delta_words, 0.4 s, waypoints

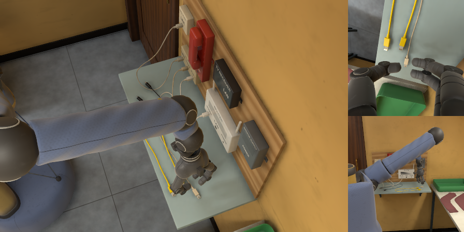R 62 1181 482, 8 99 -10, 80 0 61, 22, tips 0 -23 159, 15 22 160, -15 22 160. Base. Camera 1238, 0 85 53, 100 0 0

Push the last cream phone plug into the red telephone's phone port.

R right 6 down 42 near 3 tipaway 0 close 1t500500500i500500500m500500500 B500500500
